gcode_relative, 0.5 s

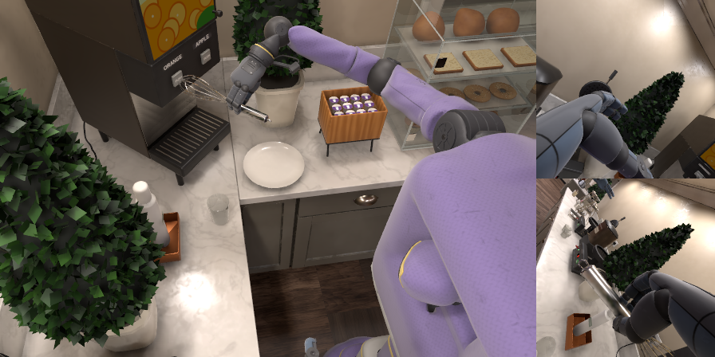R 444 -550 1315, 39 8 -92, 59 74 32, 13, tips 17 25 105, 26 54 106, 7 54 106. L 453 81 1416, 19 -98 -11, -98 -18 -5, 83, tips 17 11 104, 26 -92 107, 7 -92 107. Camera 490 229 1996, -10 -62 -78, -99 15 1

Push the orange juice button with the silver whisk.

T1 G91 G1 X5.1 Y-4.6 Z0.9 A0.0 B0.0 C0.0 S0.3
